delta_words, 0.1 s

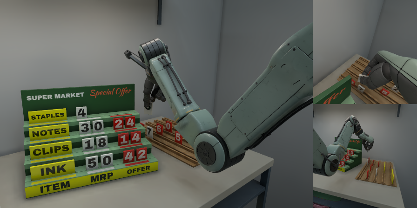R -22 256 936, -32 92 24, 60 0 80, 0, tips 19 47 148, 22 67 150, 8 53 77, -14 50 69. Base. Camera 416, 1 27 96, 100 -3 0

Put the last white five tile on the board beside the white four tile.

R left 13 up 30 near 33 tipaway 2 ccw 9 tipright 1t501513495i502486495m500501499r500501499 B500500500
